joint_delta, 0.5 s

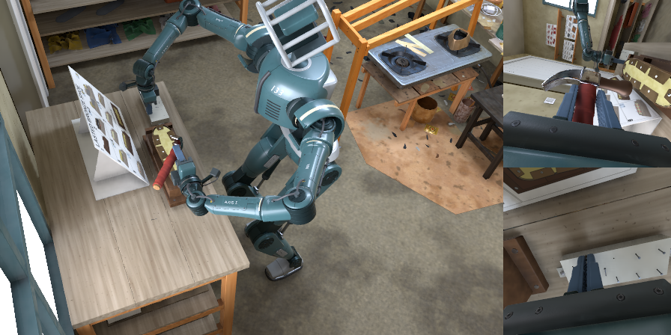R joints 98 59 -115 97 -87 72 37, 463 -330 42, -1 0 -100, -1 -100 0, 3. L joints 94 55 -110 94 14 54 159, 480 99 250, -1 -100 0, 1 0 -100, 30. Torso joints 353. Base. Camera 763 1140 1476, -30 -57 -77, -91 40 7

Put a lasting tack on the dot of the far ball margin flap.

R500500500500500500501497 L414421511428513490435470 B500500500
